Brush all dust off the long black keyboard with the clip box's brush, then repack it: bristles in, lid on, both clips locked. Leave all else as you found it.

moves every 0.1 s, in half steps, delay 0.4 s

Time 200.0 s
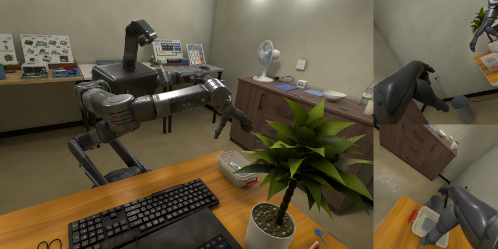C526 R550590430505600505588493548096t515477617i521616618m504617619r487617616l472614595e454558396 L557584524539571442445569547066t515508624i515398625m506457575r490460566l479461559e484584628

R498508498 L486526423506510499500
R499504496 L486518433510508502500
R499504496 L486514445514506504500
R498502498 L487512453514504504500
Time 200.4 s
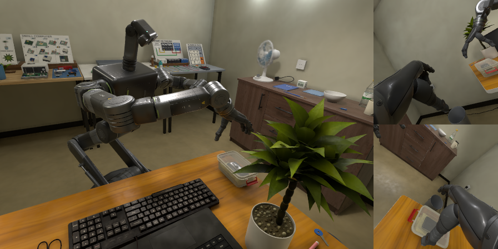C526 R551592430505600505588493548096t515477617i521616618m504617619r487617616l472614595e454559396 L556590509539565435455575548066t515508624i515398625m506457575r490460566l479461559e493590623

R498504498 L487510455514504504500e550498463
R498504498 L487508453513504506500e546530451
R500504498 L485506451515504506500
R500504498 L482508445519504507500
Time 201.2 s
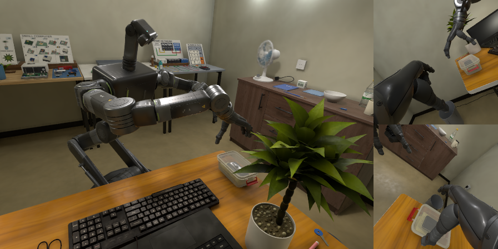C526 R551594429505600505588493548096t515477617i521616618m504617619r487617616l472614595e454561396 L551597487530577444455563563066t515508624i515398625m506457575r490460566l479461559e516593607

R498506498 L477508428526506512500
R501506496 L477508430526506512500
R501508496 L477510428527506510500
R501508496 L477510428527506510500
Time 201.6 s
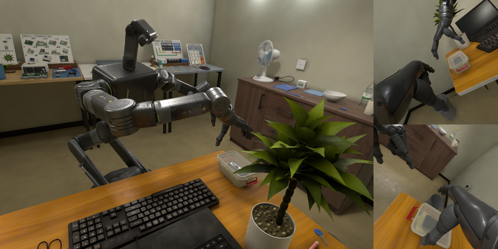C526 R552596428505600505588493547096t515477617i521616618m504617619r487617616l472614595e454562396 L547600473522588457453548574066t515508624i515398625m506457575r490460566l479461559e528601587

R499506496500500498500 L477510428525504510500
R498504498 L482506445519504509500
L488500472512502504500
hold
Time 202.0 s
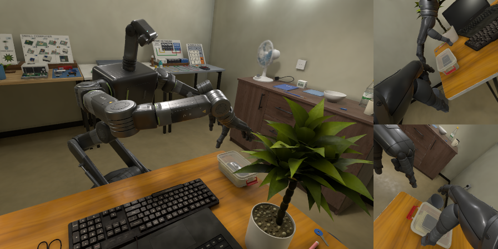C526 R552598427505600505588493548096t515477617i521616618m504617619r487617616l472614595e454563396 L543603460514596474454529584066t515508624i515398625m506457575r490460566l479461559e536602564

L498496502
R498498502 L500498502498500500500
hold
L498498500
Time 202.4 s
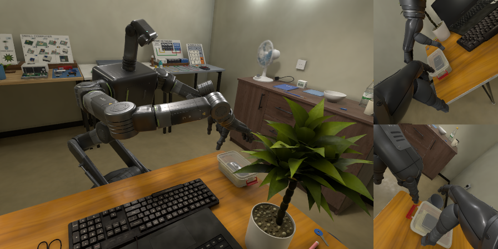C526 R552599426505600506588493548096t515477617i521616618m504617619r487617616l472614595e454564396 L540604451508599485454517587066t515508624i515398625m506457575r490460566l479461559e538599547

hold
hold
hold
L496496499
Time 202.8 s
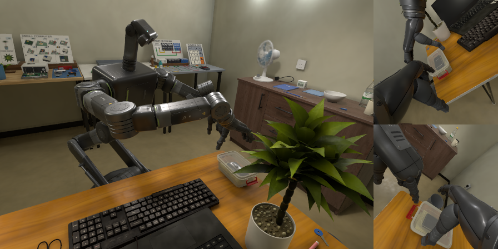C526 R553600427505600506588493548096t515477617i521616618m504617619r487617616l472614595e454564396 L540604451508598485454517587066t515508624i515398625m506457575r490460566l479461559e538599547

R498498502
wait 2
R497528493 L501530492500502500500
R498556488500502500500 L504560486
R498568488e497532495 L502570486500502502500
R499552494 L502552490
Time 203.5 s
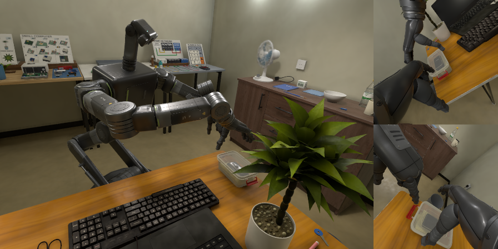C526 R552600427505600506588493548096t515477617i521616618m504617619r487617616l472614595e454564396 L539604451508598485454517587066t515508624i515398625m506457575r490460566l479461559e538599547

R496542499 L501540494
R496538501 L500532498
R498522500 L500520500
R498508500 L498508500
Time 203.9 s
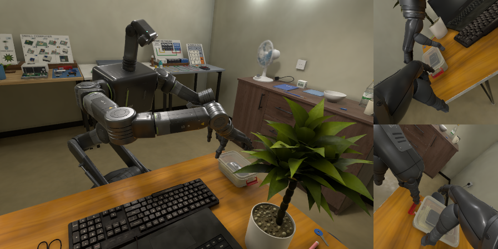C526 R553610425505600506588493547096t515477617i521616618m504617619r487617616l472614595e454568395 L540614448507599484455517588066t515508624i515398625m506457575r490460566l479461559e536604548

hold
hold
Li501500500
Rt500506503i500494504m500494504r500494504l500495504
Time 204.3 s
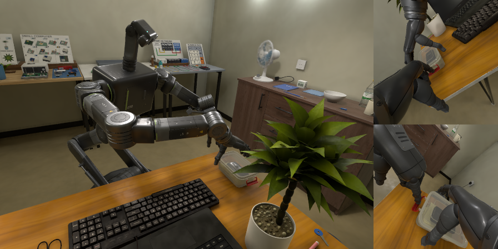C526 R552616425505600506588493547096t515477617i521616618m504617619r487617616l472614595e453572395 L540620448507598484455518588066t515508624i515398625m506457575r490460566l479461559e535608549

Rt500511506i500488506m500488506r500488506l500490507
Rt500511506i500487506m500487505r500487505l500489507
Rt500508504i500487504m500487503r500488503l501491506
Rt500501501i500501500m500489501r500490501l501493504 Li501501501
Rt500506502i500501500m500499500r500499500l500497502
Rt500516505i500498501m500500501r500499500
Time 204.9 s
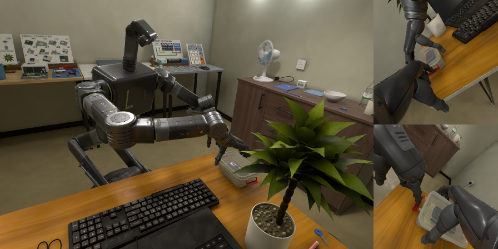C526 R552616425505600506588493547096t515482620i521611622m504612623r487612619l472610599e453572395 L540620448507598484455518588067t515508624i515397625m506457575r490460566l479461559e535608549

Rt500524505i500491502m500498500r500498500 Li500501500
Rt500525505i500490503m500495501r500496501
Rt499522504i500489503m500493500r501495501
Rm500492501r501494502 Li500499500
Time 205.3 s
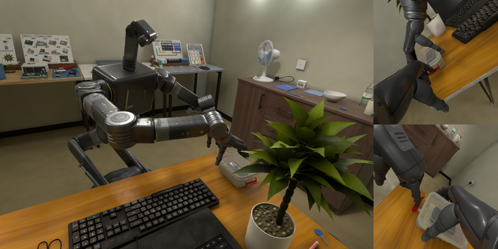C526 R552616425505600506588493547096t515483621i521607623m504601625r487602621l472599605e453572395 L540620448507598484455518588066t515508624i516398625m506457575r490460566l479461559e535608549

Rt498519504
Li500498499
Rt498520504r500495501
R500496500 L500500500
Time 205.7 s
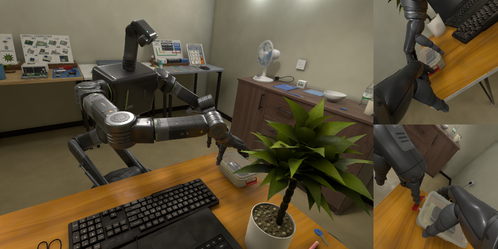C526 R552616425505600506588493547096t516490623i521607623m504604625r487604621l472600605e453572395 L540620448508598484455518588065t515508624i515400625m506457575r490460566l479461559e535608549

R500492500 L500502500i499498499
R498486502
R498482502
R498484502
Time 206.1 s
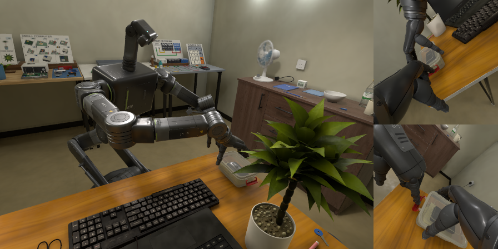C526 R552616425505600505588493547096t515487623i521607623m504604625r488604621l472600605e453572395 L540620448507598484455518588066t515508624i515399625m506457575r490460566l479461559e535608549

R498484500 L498500502i500497499
R498482500 L500498502
R498480500 L500496502e504490501
R498480502 L500494502
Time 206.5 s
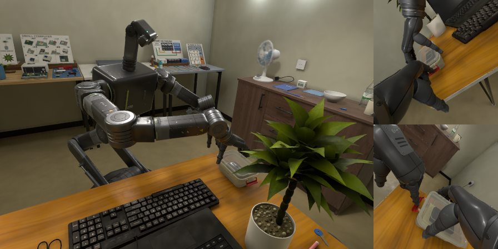C526 R552614425505600505588493547096t515488623i521607623m504604626r487604621l472600605e453571395 L541621448508598484456518588066t515508624i515399625m506457575r490460566l479461559e534608549

R498480502 L498492502
R498480502 L498490500i500498500
R498482502t497520504m501493500r501495501 L498490500i500499500
R498488500
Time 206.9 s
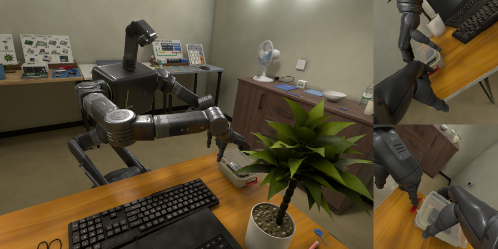C526 R552612425505600506588493547096t515488623i521607623m504604626r487604621l472600605e453570395 L541620448507598484455518588066t515508624i515399625m506457575r490460566l479461559e535607549

hold
hold
R498496502
hold
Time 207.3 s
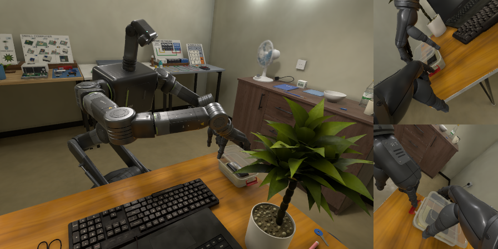C526 R552608425505600506588493547096t515488623i521607623m504604625r487604621l472600605e453568395 L541619448507598484455517588066t515508624i515398625m506457575r490460566l479461559e535606549

R489490492t500517504i499490503
R471480477t500516504i499491503m501494501r500495501
R448474455t500515503e453488464 L498476500
R427480438t500515503i499492502r500496501e432492453 L498436500
R416490428t499514503m500495500e421500451 L504412488502500500500
